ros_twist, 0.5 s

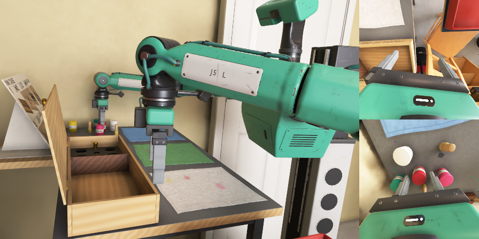R 736 -433 44, 0 0 -100, -22 97 0, 55. L 526 399 150, 0 0 -100, 0 100 0, 110. Base. Camera 566 925 351, -15 -97 -20, -99 14 6

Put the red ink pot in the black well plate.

right_twist: {linear: {x: 0.000, y: -0.001, z: -0.009}, angular: {x: 0.00, y: 0.00, z: 0.00}}
right_gripper: {position: 0.055}
left_twist: {linear: {x: 0.000, y: 0.000, z: 0.000}, angular: {x: 0.00, y: 0.00, z: 0.00}}
left_gripper: {position: 0.110}
cmd_vel: {linear: {x: 0.000, y: 0.000}, angular: {z: 0.000}}
